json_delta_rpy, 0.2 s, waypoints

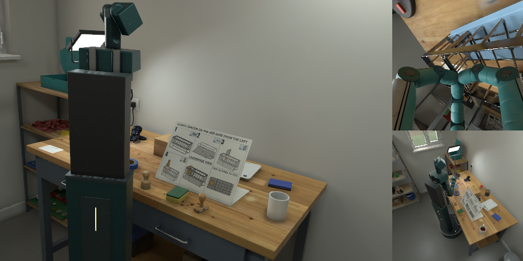R 489 257 107, 20 65 -73, -94 -8 -33, 0, tips 0 -7 136, 8 5 137, -7 4 137. Base. Camera -1289 -420 704, 96 5 -28, 8 -99 7

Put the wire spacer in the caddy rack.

{"arm": {"position": {"x": -0.1, "y": -0.3, "z": -0.4}, "rotation": {"roll": 0.0, "pitch": -0.1, "yaw": 0.0}, "thumb": {"thumb_x": 0.0, "thumb_y": 0.0, "thumb_z": -1.0}, "index": {"index_x": -2.0, "index_y": -1.0, "index_z": -2.0}, "middle": {"middle_x": 2.0, "middle_y": -1.0, "middle_z": -2.0}}}
